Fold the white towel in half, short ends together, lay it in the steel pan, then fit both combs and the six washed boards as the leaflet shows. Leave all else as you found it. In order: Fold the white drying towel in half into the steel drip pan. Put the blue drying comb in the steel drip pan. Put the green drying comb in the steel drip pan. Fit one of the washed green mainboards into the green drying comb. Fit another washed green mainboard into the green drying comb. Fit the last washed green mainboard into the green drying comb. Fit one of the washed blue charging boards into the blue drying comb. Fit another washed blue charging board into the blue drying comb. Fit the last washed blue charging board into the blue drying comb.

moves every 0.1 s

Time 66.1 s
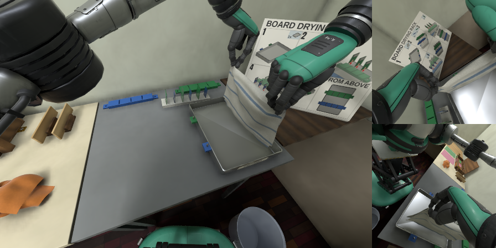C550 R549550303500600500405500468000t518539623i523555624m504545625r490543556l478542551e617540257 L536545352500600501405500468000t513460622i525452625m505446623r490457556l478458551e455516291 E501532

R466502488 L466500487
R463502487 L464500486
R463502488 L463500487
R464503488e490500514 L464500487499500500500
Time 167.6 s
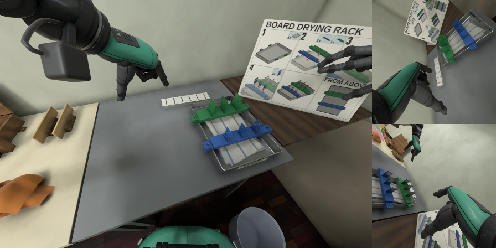C550 R593545323461579548422444529096t515488623i523602625m506606625r490540566l479539559e627524213 L473545317481594528416499445072t515513623i515395624m507456574r490460566l478461559e386528266 E501532

hold
hold
hold
hold
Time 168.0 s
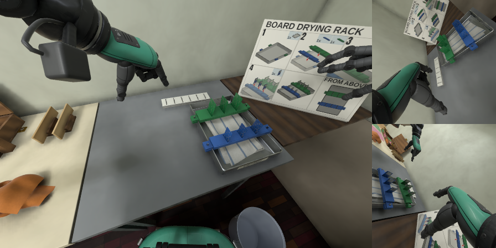C550 R593545323461579548422444529096t515488623i523602625m506606625r490540566l479539559e627524213 L473545317481594528416499445072t515513623i515395624m507456574r490460566l478461559e386528266 E501532

done
